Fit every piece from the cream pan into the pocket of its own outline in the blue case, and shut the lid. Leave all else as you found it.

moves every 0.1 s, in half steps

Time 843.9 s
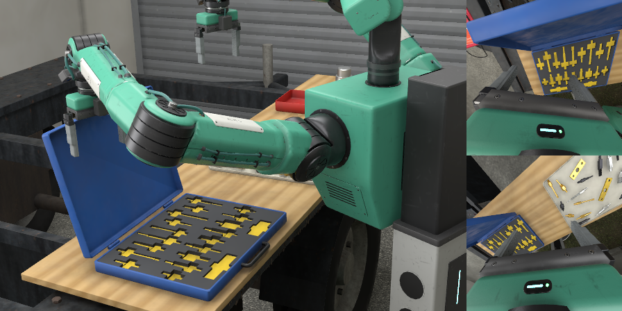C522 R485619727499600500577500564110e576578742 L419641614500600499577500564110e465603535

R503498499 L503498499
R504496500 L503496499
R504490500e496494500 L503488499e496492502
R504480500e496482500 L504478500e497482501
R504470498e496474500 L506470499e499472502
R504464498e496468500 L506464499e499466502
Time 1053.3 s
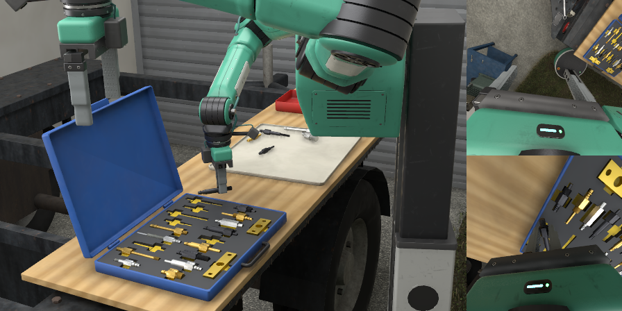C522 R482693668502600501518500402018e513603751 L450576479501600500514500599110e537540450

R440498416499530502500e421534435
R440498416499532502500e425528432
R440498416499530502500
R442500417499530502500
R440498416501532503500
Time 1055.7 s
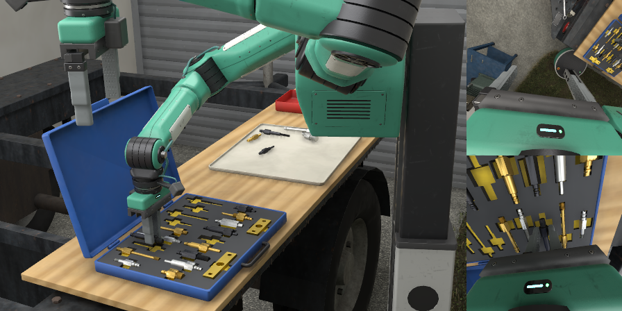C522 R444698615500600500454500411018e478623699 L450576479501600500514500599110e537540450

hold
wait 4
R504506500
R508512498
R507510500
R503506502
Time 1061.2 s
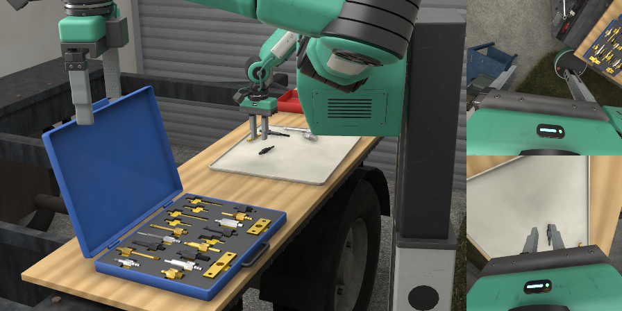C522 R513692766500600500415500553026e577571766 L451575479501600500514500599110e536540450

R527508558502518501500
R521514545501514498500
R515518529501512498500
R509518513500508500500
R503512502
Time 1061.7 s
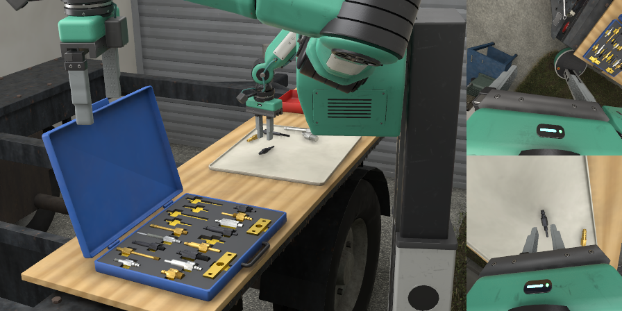C522 R517696775500600500422500562026e577571766 L451576479501600500514500599110e536540450

hold
R503498499
hold
hold
hold
R499500497
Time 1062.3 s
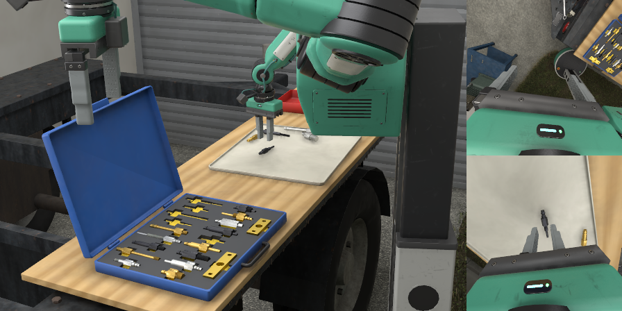C522 R517696775500600500422500562026e577571766 L451576479501600500514500599110e536540450

hold
hold
hold
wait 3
R501516498
R500534500
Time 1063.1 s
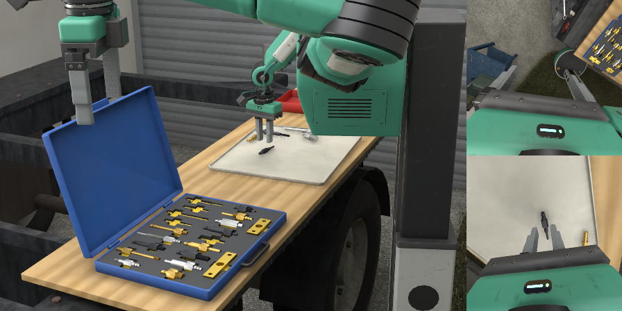C522 R517698774500600500422500562026e576572766 L451575479501600500514500599110e536540450

R500540500
R500536500
R503526499
R503516499
R503508499
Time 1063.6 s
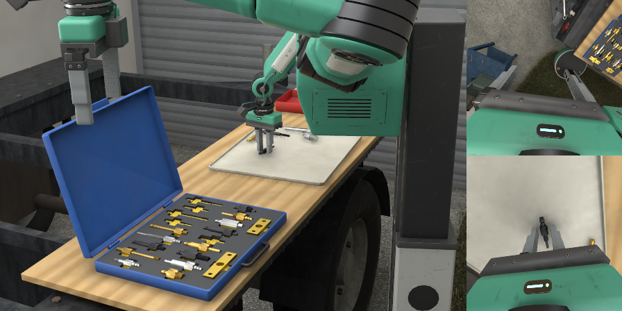C522 R516707775500600500422500562026e572578767 L451575479501600500514500599110e536540450

hold
hold
R501498498502500501474
hold
hold
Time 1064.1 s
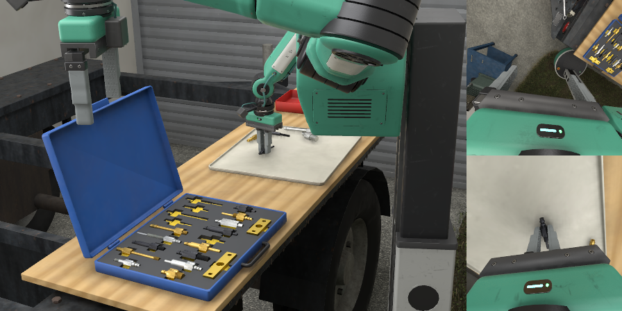C522 R516707775500600501422500562015e571578767 L451576479501600500514500599110e536540450

hold
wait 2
R503484499
R503468499
R500464500500492500500
R499466497498482499500
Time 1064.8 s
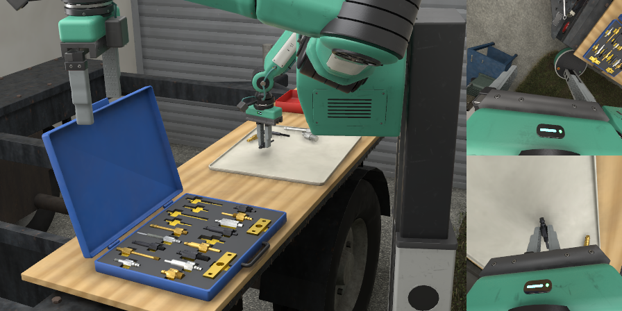C522 R516702775500600501420500560015e574575766 L451575479501600500514500599110e536540450

R498466492498474499500
R496466488500468500500
R490470482499464502500e516490498
R489474476499464502500e513498499 Le501494503
R486482470500464500500
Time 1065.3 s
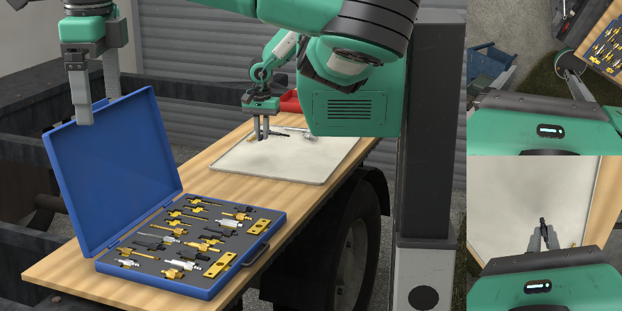C522 R514693770500600500405500530015e578571766 L451575479501600500514500599110e537540450

R486490467500464500500
R487496465500464500500
R485496464500464500500
R485498464500464500500
R484498466499464502500
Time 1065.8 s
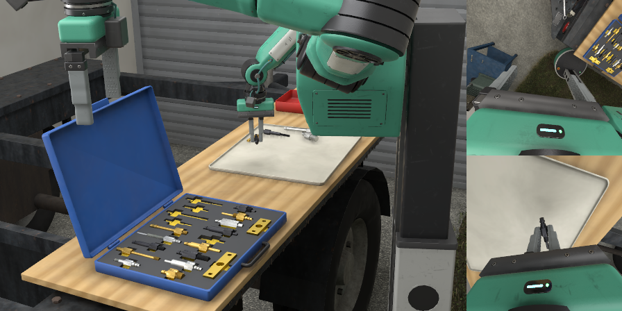C522 R510693761500600500400500499015e576573766 L451576479501600500514500599110e537540450

R484498466499464502500
R484500466500464500500
R485500464500462500500
R486498467500464500500
R487498465500464500500
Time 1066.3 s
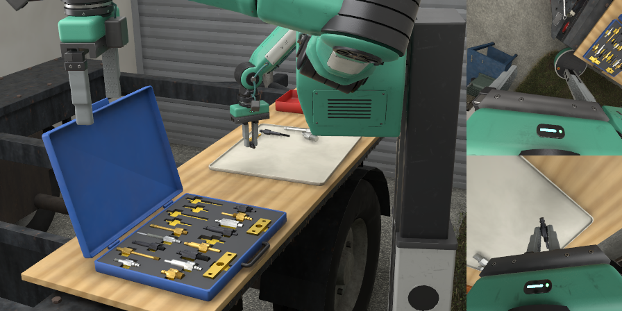C522 R505693752500600500407500464015e573576767 L451576479501600500514500599110e537540450

R485498464500464500500
R484498466499464502500
R484498466499464502500
R487498465500464500500
R486498467500464500500
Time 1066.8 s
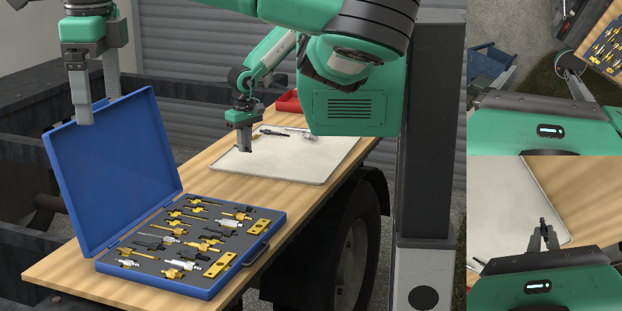C522 R500693741500600500427500431015e569580767 L451576479501600500514500599110e537540450

R485500464500464500500
R484500466500464500500
R484498466500464500500
R485498464499464502500
R485498464499464502500
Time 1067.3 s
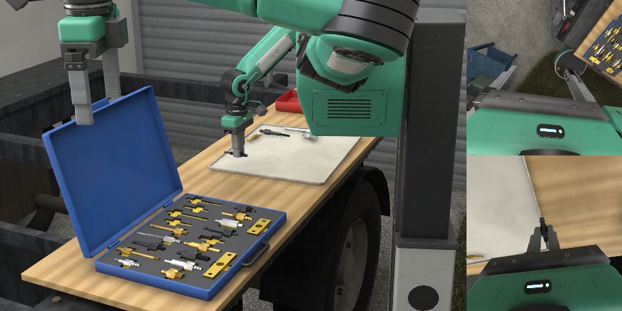C522 R496693732500600500452500412015e563584767 L450576479501600500514500599110e537540450

R484498466500464500500
R486498467500464500500
R486498467500464500500
R484498466500464500500e471514498
R485498464500464500500
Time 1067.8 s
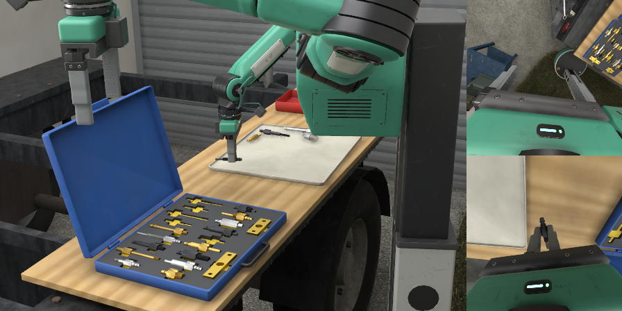C522 R491693723500600500486500401015e557589766 L451575479501600500514500599110e537539450

R486498467500464500500
R486500467500464500500
R486498467500464500500
R485498464499464502500
R485498464499464502500
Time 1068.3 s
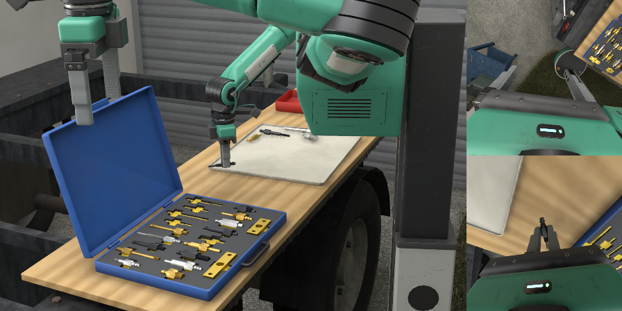C522 R486693712499600500524500403015e550594765 L451576479501600500514500599110e537539450

R486500467500464500500
R486500467498464499500
R486498467500464500500
R484498466500464500500
R486498467500464500500e463510491
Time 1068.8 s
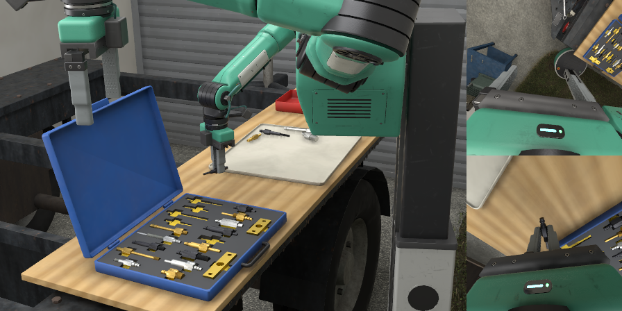C522 R481693703500600500556500417015e541599763 L451576479501600500514500599110e537539450

R486498467500464500500
R484498466499464502500
R486500467500464500500
R486498467500464500500
R484498466500464500500
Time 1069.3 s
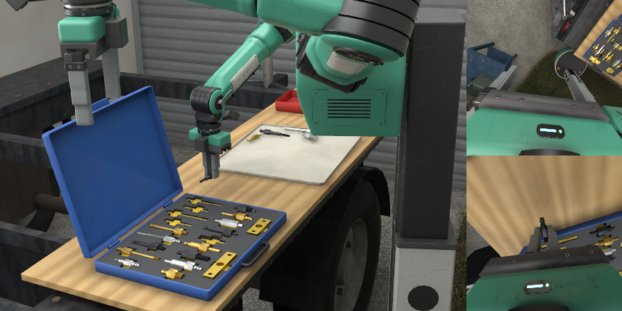C522 R477693694500600500579500439015e532602760 L451576479501600500514500599110e537539450

R484498466499464502500
R486498467500464500500
R486498467500464500500
R486500467500464500500
R486500467498464499500e461506482
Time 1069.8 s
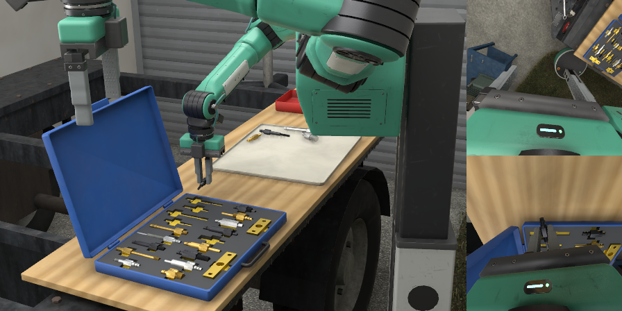C522 R472693685500600501595500470015e523605755 L450576479501600500514500599110e537540450

R486498467498464499500e460502481
R486498467499464502500
R486498467499462502500
R486498467500464500500
R484498466500464500500
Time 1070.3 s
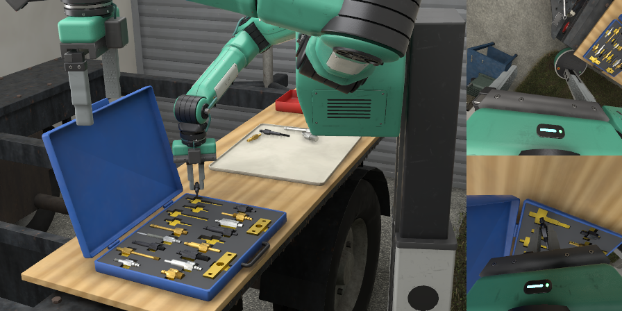C522 R467693674500600500600500509015e513607750 L451576479501600500514500599110e537540450

R486498470500466500500
R493498481500480500500
hold
hold
R502498504499500502500
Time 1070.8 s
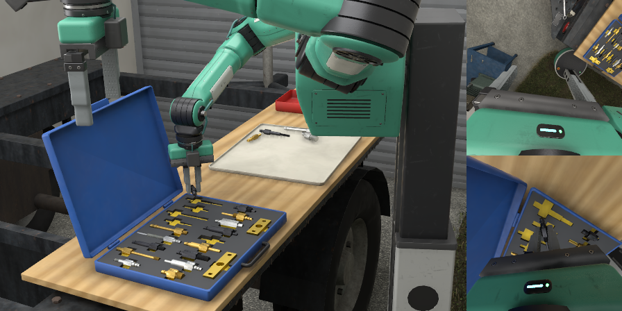C522 R465693670500600500598500521015e508607747 L450576479501600500514500599110e537540450

hold
R501500498500496500500
R495500485500484500500
R487498472500472500500
R485498469500464500500
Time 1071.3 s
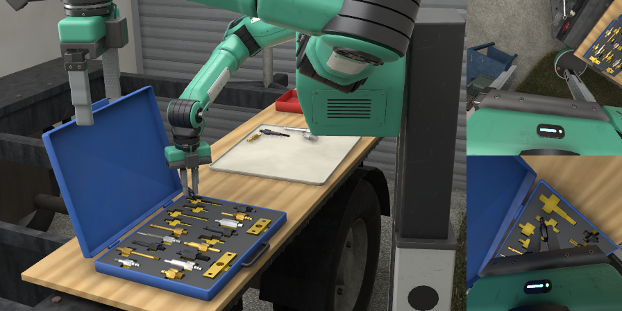C522 R463693666500600500593500536015e505608744 L451576479501600500514500599110e537540450

R486498467500462500500
R486498467500464500500
R486498467500464500500
R486498467500464500500e464494472
R486500467499464502500e463494469
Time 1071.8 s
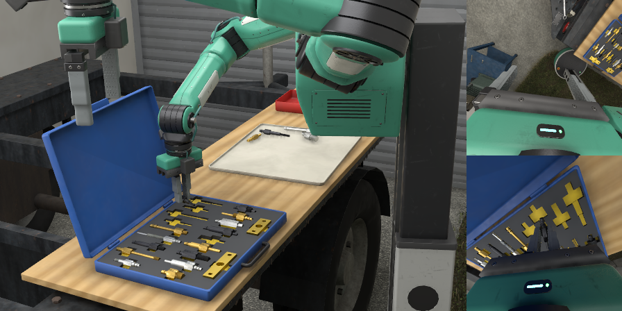C522 R459693658500600501577499564015e496608737 L450576479501600500514500599110e537540450

R486500467497464501500
R486502470498466499500
R489504474500468500500
R491508477500472500500
R492510483500478500500
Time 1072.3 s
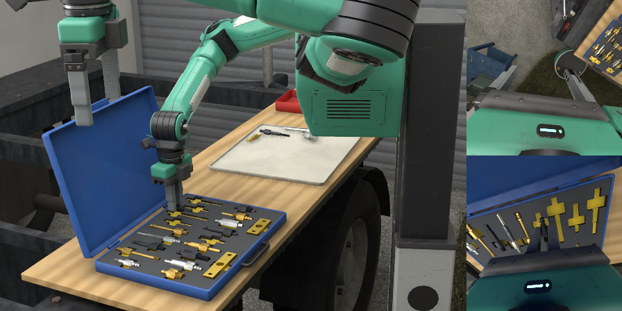C522 R454695649500600500552500586015e488607730 L450576479501600500514500599110e537540450

R494512487499484502500
R498516492499490502500
R500518496
hold
R502502501
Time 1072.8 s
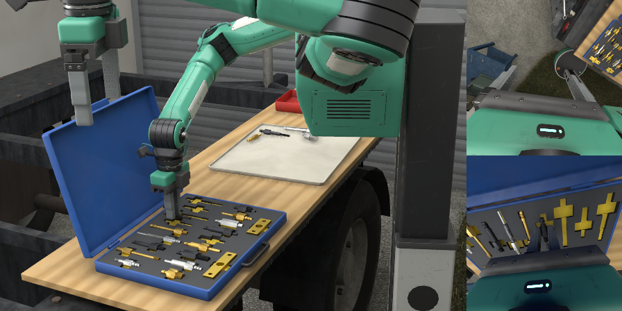C522 R453699647500600500546500589015e487609727 L450576479501600500514500599110e537540450

hold
hold
hold
hold
R502498504
hold
hold
R503498502
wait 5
R503506502
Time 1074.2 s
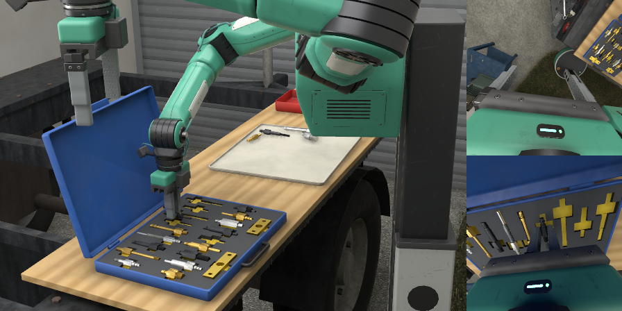C522 R454698647500600500546500589015e487609727 L450576479501600500514500599110e537540450

R503514502
R502514501
R502508501
R502504501
R502502501
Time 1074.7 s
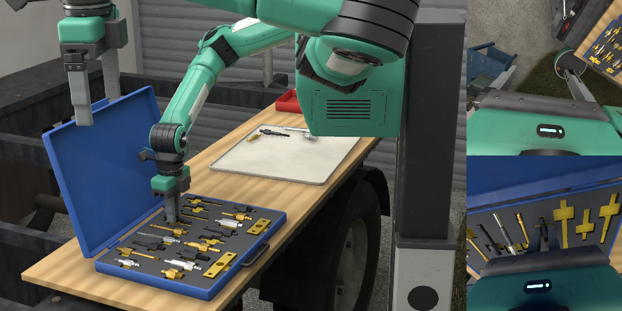C522 R454702647500600500546500589015e487611726 L450576479501600500514500599110e537540450

R503502502
R503502502
hold
R502500501
hold
hold
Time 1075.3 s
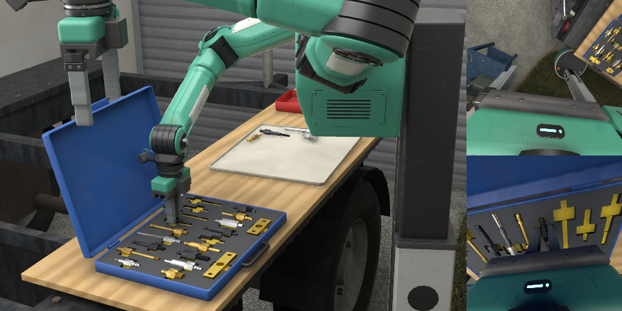C522 R454703647500600500546500589015e487611726 L450576479501600500514500599110e537540450

R502498501500500500510
R502498501500500500505
hold
hold
hold
hold
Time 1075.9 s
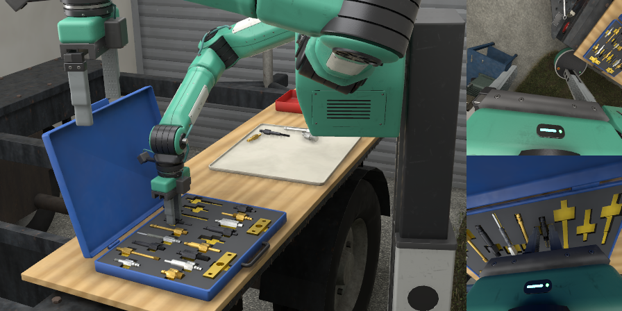C522 R454703647500600500546500589020e487611726 L450576479501600500514500599110e537540450

hold
R502484504
R505468508500502500506
R511456516500508500500
R520454532500516500500
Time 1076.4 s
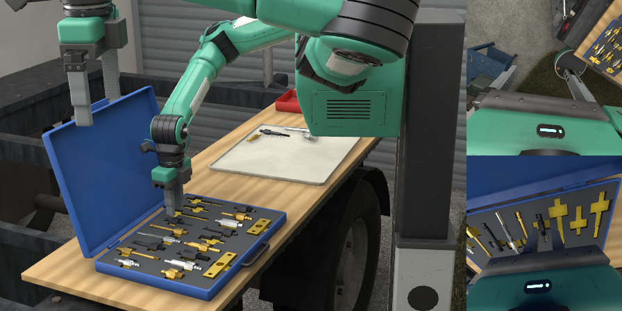C522 R455695650500600500550500586026e488608729 L450576479501600500514500599110e537540450

R532466557500522500500
R544482579500526500500
R553492591500530500500
R553498591500530500500
R552500593500530500500
